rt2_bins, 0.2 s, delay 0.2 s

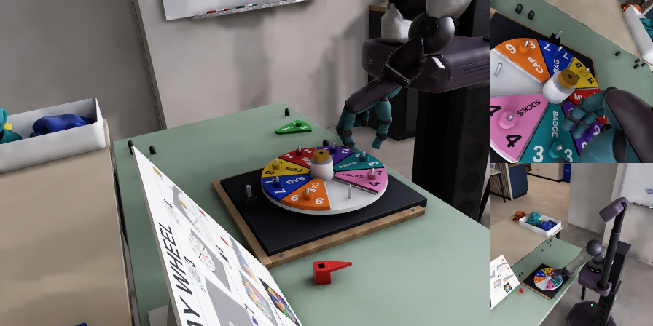R 315 181 89, 3 0 -100, 92 -38 3, 30, tips 15 24 124, 24 70 125, 6 69 125, -10 40 66, -21 39 58. Base. Camera 758 813 448, -25 -86 -45, -93 34 -12

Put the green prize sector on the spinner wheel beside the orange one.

0 151 112 126 127 129 145 174 128 128 128 128 128 128 128 128 128 128 128 128 128 128 128 128 128 128
